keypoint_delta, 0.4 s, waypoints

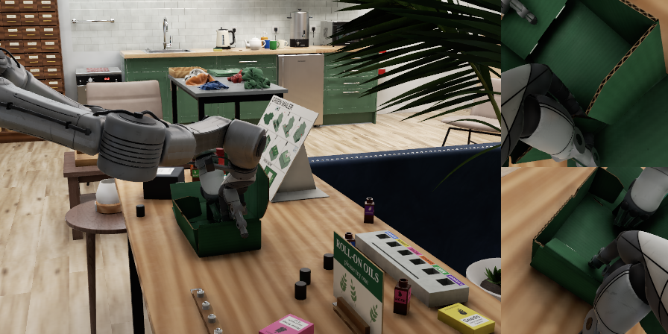R -43 500 1313, 8 98 -20, -31 22 93, 75, tips 9 -10 133, 17 115 133, 7 47 80, -11 44 71. L -96 566 1566, 14 95 26, -31 -21 93, 0, tips 18 -38 121, 21 -53 119, 7 -49 68, -11 -47 60. Base. Camera 571, 0 26 97, 100 1 0

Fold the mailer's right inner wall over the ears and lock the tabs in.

R501514499499492496506499472t501507501i500493502m500500501r500500499 L499517503496499504499501495t503473489i503515492m500500500r501500500 B500500500
